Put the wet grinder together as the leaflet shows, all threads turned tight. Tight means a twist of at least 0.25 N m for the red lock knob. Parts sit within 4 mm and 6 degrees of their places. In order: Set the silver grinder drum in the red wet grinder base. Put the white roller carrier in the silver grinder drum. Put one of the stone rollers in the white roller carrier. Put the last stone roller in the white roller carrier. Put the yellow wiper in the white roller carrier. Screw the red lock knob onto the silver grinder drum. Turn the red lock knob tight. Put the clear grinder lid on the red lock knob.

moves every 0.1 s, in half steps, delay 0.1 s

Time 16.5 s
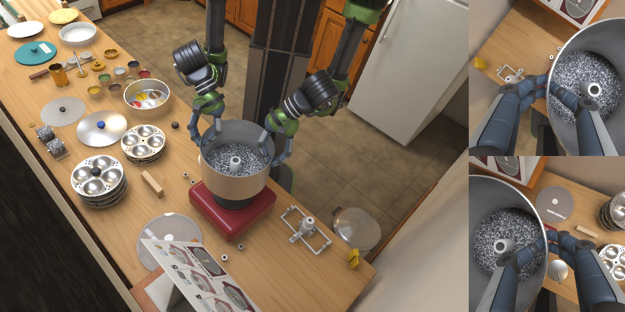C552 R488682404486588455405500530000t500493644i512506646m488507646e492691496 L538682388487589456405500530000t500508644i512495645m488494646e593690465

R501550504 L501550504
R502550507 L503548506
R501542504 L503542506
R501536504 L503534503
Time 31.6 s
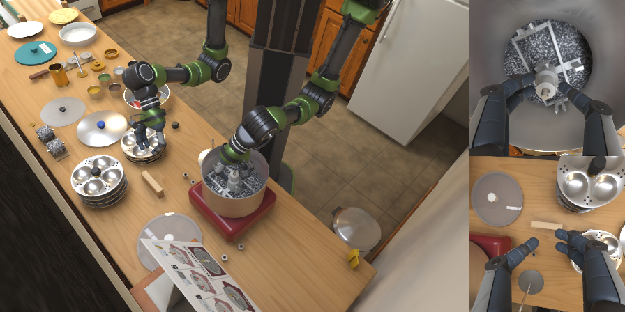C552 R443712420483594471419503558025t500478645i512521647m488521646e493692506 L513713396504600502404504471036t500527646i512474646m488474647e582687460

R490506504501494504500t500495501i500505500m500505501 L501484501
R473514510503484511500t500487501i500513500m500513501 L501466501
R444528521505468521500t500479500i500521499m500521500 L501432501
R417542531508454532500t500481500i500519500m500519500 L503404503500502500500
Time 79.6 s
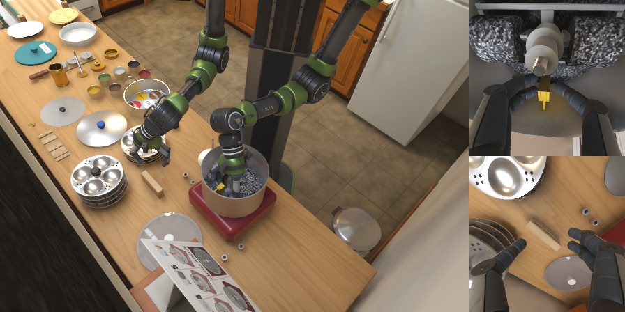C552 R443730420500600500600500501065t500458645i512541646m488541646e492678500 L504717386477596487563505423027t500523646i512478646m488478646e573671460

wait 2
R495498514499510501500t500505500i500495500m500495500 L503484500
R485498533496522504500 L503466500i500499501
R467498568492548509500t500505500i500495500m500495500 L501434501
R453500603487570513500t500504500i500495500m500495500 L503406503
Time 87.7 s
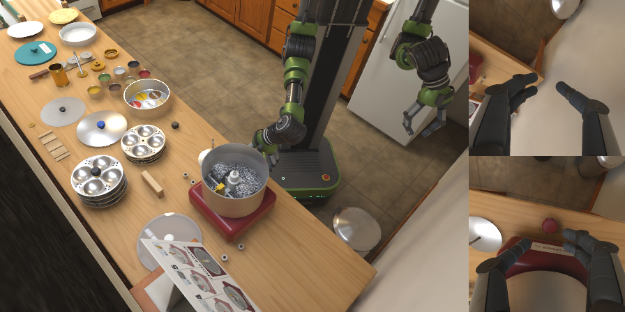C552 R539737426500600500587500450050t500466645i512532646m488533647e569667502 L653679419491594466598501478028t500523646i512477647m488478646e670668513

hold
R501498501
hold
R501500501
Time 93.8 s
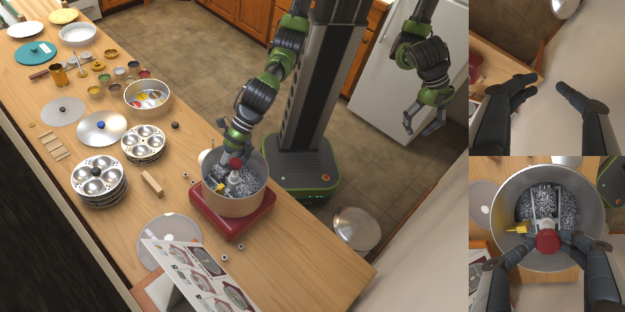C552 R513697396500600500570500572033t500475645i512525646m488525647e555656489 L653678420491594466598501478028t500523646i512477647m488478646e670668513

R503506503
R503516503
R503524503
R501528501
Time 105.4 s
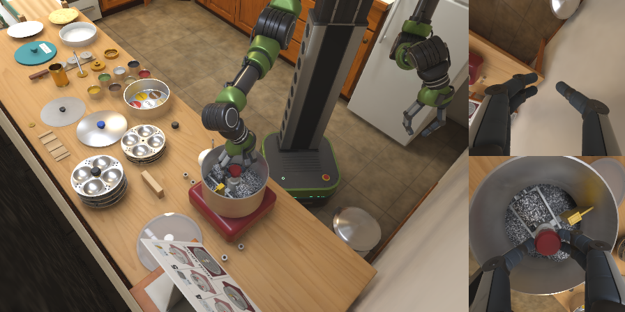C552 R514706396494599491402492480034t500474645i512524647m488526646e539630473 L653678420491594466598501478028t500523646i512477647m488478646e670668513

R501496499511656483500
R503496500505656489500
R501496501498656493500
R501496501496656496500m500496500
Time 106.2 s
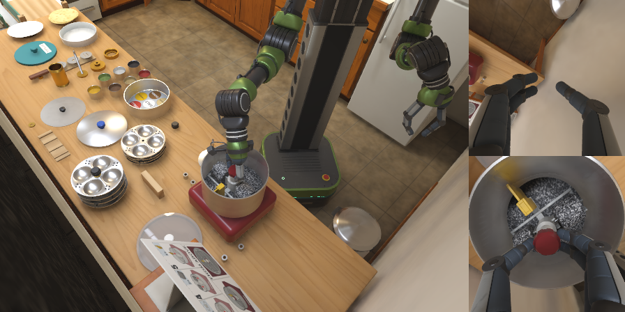C552 R513707396501600502483498598033t500474646i512524646m488525646e548654490 L653678420491594466598501478028t500523646i512477647m488478646e670668513

hold
hold
R501496501t500508498i500498499m500497499
hold
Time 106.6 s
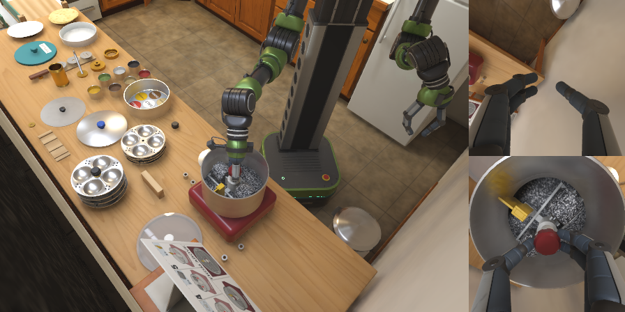C552 R513706396501600501500499600033t500474646i512524646m488525647e550656492 L653678420491594466598501478028t500523646i512477647m488478646e670668513

Ri500497499
R503496503499492501500t500504499i500498500m500498500
R503496503499478501500t500499500i500499500m500499500
R503496503499452501500t500498500i500501500m500501500
R504498504500422500500t500497500i500502500m500502500
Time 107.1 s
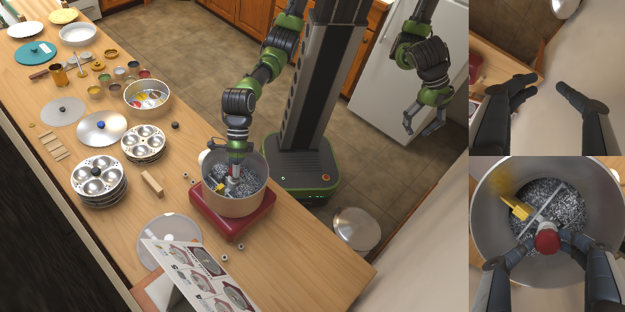C552 R513706396500600500497500600035t500474646i512525646m488526647e550656492 L653678420491594466598501478028t500523646i512477647m488478646e670668513

R504498504500392500500t500496500i500504500m500504500
R503496503500368500500
R503496503497352500500t500497500
R504494501494344500500t500499500i500502500
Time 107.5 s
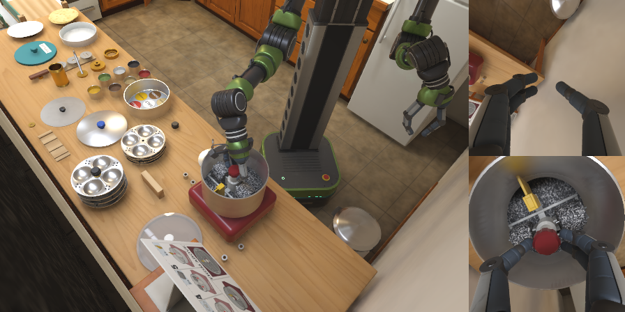C552 R513707396499600502449498586042t500469646i512528646m488529647e545651488 L653678420491594466598501478028t500523646i512477647m488478646e670668513

R504494504490340504500
R507492507485340510500
R507494510483340517500
R509494511485342521500
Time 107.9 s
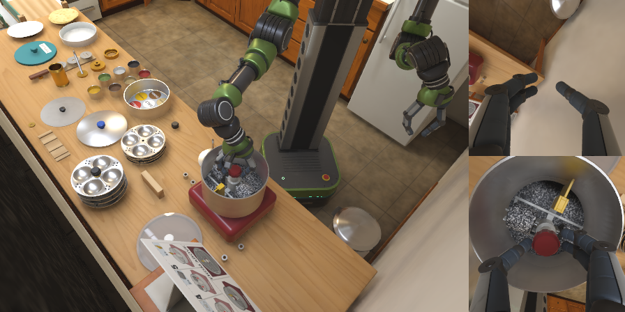C552 R513707396496600496402497518045t500468646i512530646m488530647e539636477 L653678420491594466598501478028t500523646i512477647m488478646e670668513

R509494511489342526500
R509494508496342527500
R506496508502342527500
R504494507509342528500
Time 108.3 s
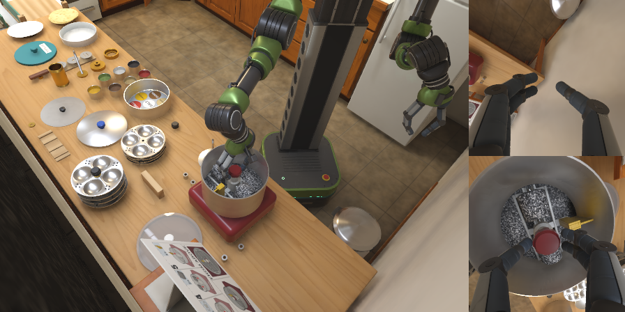C552 R513707397492598483423483438045t500468646i512530646m488530647e541630472 L653678420491594466598501478028t500523646i512477647m488478646e670668513

R504494507516344527500
R503494506520344525500
R501494504524342521500
R500494503527342515500
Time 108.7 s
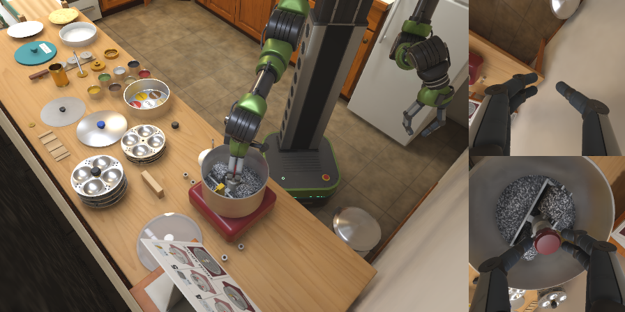C552 R513707396493598482499482402045t500468646i512530646m488530647e547630469 L653678420491594466598501478028t500523646i512477647m488478646e670668513

R500494503530342509500
R500496503531340505500
R500496503524340504500
R499498504516340504500
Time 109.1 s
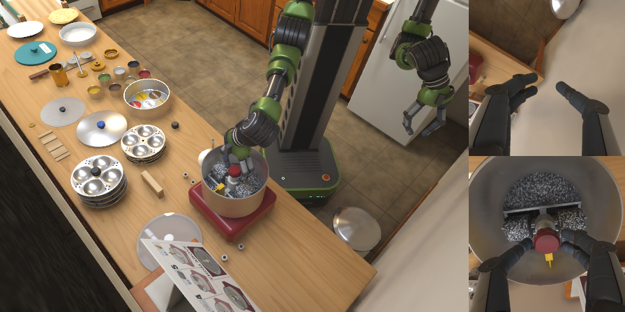C552 R513706396499600492575496434045t500468646i512530646m488530647e553635471 L653678420491594466598501478028t500523646i512477647m488478646e670668513

R500496506507340504500
R500496506503340506500
R500494503500352506500
R500494503499370504500
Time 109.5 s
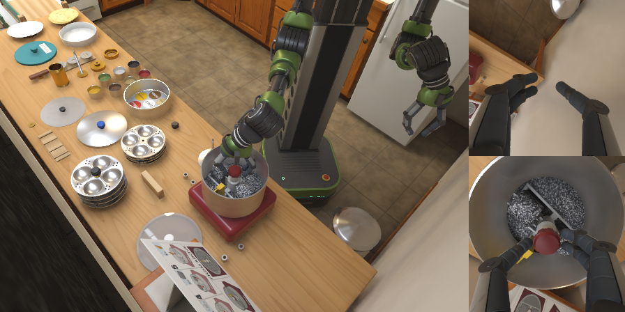C552 R513707396502600500599498516045t500468646i512530646m488530647e556650482 L653678420491594466598501478028t500523646i512477647m488478646e670668513

R499494501497402503500
hold
R499498501497472503500
R501498501499490501500
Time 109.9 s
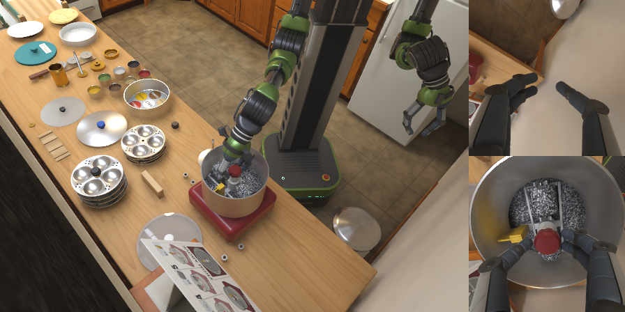C552 R513706396500600500573500568045t500468646i512530646m488530647e555656489 L653678420491594466598501478028t500523646i512477647m488478646e670668513

R503498503
hold
hold
Rt500506500i500495500m500495500
hold
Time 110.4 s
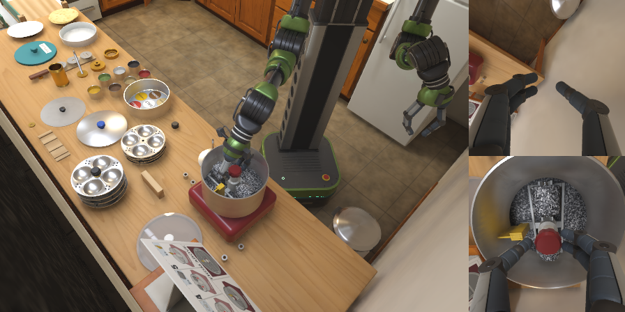C552 R513706396500600500570500572045t500468646i512530646m488530647e555657490 L653678420491594466598501478028t500523646i512477647m488478646e670668513

Rt500506500m500495500
Rt500504500i500495500m500495500
Rt500503499i500498500m500498500
Rt500506498i500496499m500496499
Rt500509497i500494498m500493498
hold
R503496503500514500500t500509497i500493498m500492498
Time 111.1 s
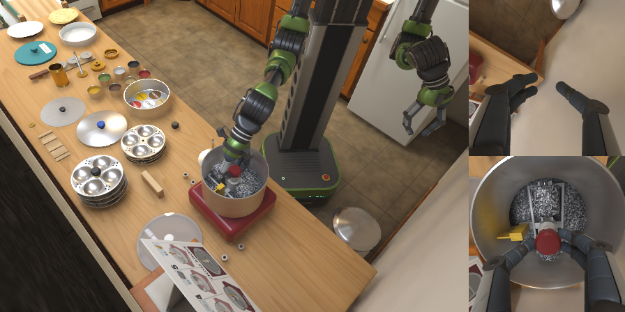C552 R513706396500600500570500571034t500475645i512526646m488526647e555657490 L653678420491594466598501478028t500523646i512477647m488478646e670668513

R501496504500542500500
R501498504500576500500
R501498504500610500500
R501498504500634500500
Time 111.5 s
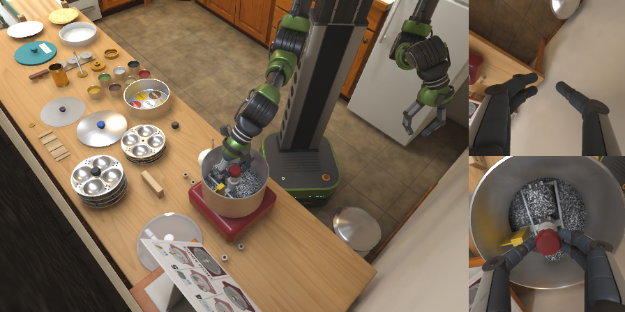C552 R513706396501600500585499552033t500475645i512525646m488526647e556656488 L653678420491594466598501478028t500523646i512477647m488478646e670668513

R501496504500646503500
R501496504497652503500
R503496506489654503500
R502496507483654503500
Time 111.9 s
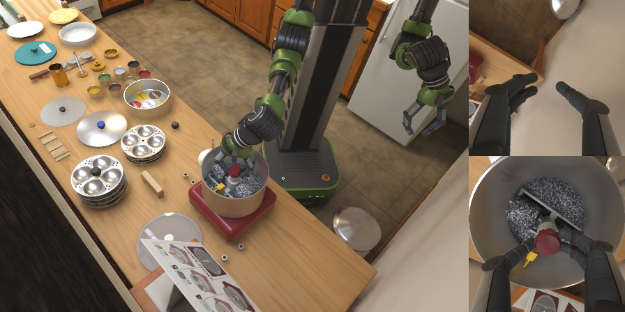C552 R513707396501600499597498477033t500475645i512525646m488525647e555645478 L653678420491594466598501478028t500523646i512477647m488478646e670668513

R503496508476654502500
R503498508475654498500
R504498507473652490500
R504498507476652485500
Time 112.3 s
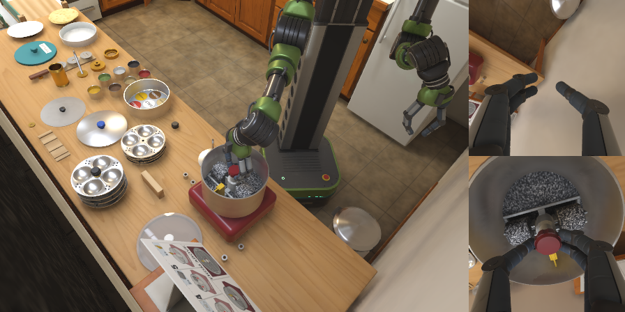C552 R513707397495599487549491413033t500475645i512525646m488525647e552634470 L653678420491594466598501478028t500523646i512477647m488478646e670668513

R503496506478652479500
R504496504483652475500
R503496503487652470500
R504496501491652469500
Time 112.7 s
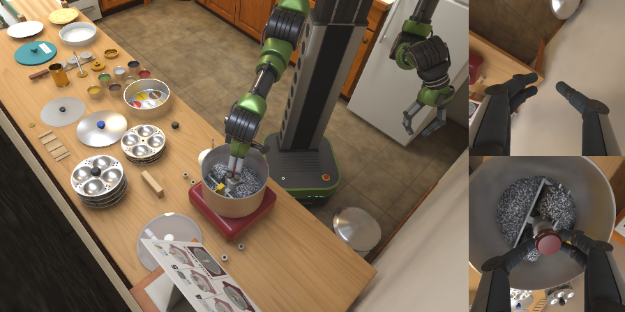C552 R514707397491598482469480407033t500475644i512526647m488526647e546629469 L653678420491594466598501478028t500523646i512477647m488478646e670668513

R503496500495652468500
R501496499501654470500
R501496499507654470500
R501496499512654473500
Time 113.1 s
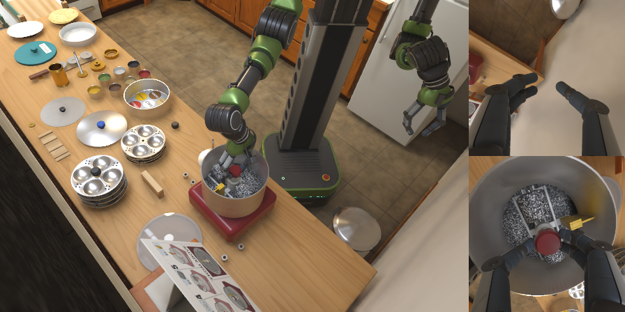C552 R514707396492599488409488461033t500475645i512526646m488525646e540629472 L653678420491594466598501478028t500523646i512477647m488478646e670668513

R500496497514656477500
R501496499512656481500
R501496499505656489500
R503496500498656493500t500510498m500496499
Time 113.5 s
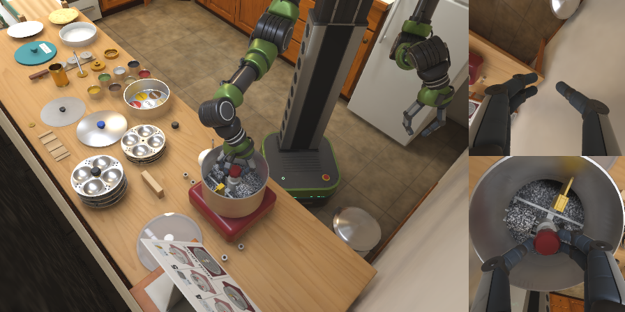C552 R513707396497600501409497541033t500474645i512524646m488524646e539638478 L653678420491594466598501478028t500523646i512477647m488478646e670668513

R503496500496656496500
R503496500494644497500
R501496499493626499500
R501496499494594500500
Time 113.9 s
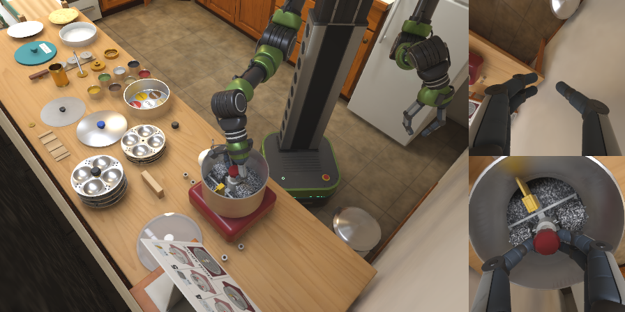C552 R513707396500600503467498595033t500473646i512524645m488524646e546652488 L653678420491594466598501478028t500523646i512477647m488478646e670668513

R501496499493558502500
hold
hold
hold
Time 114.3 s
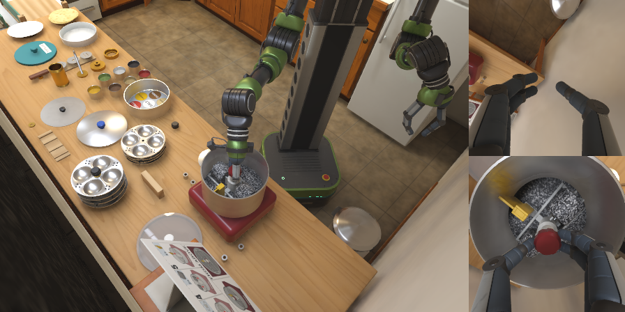C552 R513707396500600500499500600033t500475646i512525646m488525646e550656492 L653678420491594466598501478028t500523646i512477647m488478646e670668513

hold
hold
R501498501500486500500t500505499i500497500m500497500
R503498503500468500500t500499500i500499500m500499500
R503498503500436500500t500498500i500501500m500501500
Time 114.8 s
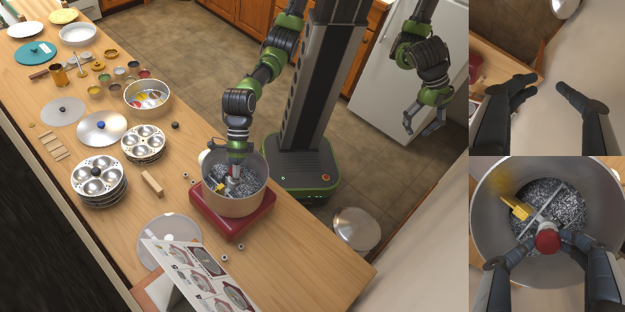C552 R513707396500600500497500600034t500475646i512526646m488526646e550656492 L653678420491594466598501478028t500523646i512477647m488478646e670668513

R504498504500406500500t500497500i500502500m500503500
R503496503499378499500t500496500i500504500m500504500
R503496503499358499500
R504494504496348501500i500501500
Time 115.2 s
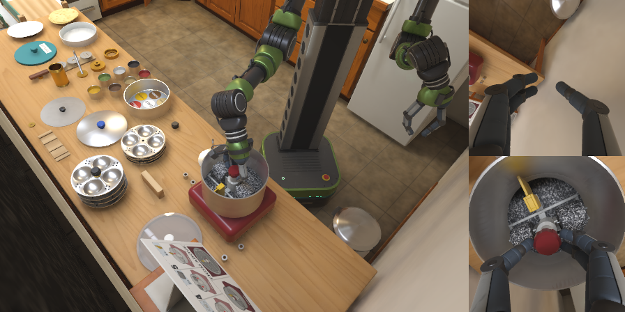C552 R513707396500600502449498586041t500470646i512529646m488529646e546652488 L653678420491594466598501478028t500523646i512477647m488478646e670668513

R506494506492342503500t500498500
R507494507486340509500i500500501
R509494508483340514500i500501500
R509494508483340520500i500501500m500501500
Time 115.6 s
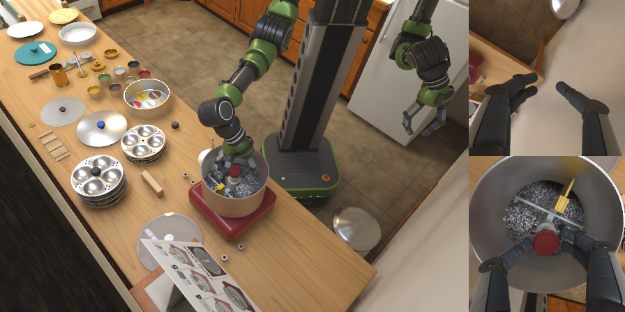C552 R513707396496600496402497518044t500468646i512530647m488530646e539638478 L653678420491594466598501478028t500523646i512477647m488478646e670668513

R507494510485342524500
R507494510493342527500
R507494510500342528500
R506494508508344530500
